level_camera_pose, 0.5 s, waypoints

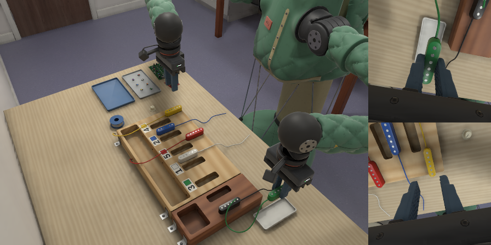R -54 648 875, 0 100 0, -53 0 85, 32. L 234 690 473, -1 100 -1, -51 0 86, 17. Camera 1623, -1 69 73, 100 2 0
R486662469500600500447500585032 L559672368499600499449500586017

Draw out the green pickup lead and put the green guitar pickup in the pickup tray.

L565688372500600500449500586000
